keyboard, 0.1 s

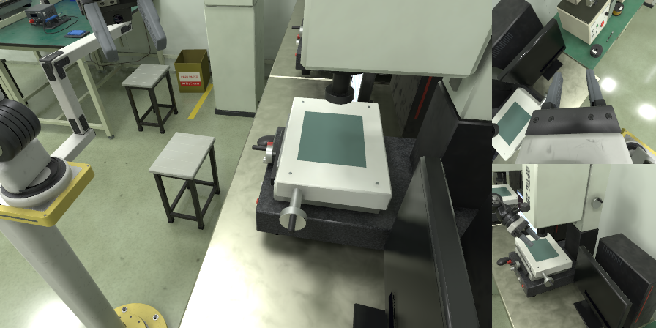R -114 114 316, 40 58 -71, -87 0 -49, 37. Camera 755, -3 66 75, 100 4 0

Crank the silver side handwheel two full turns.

> d7 f17 w3 i2 l1
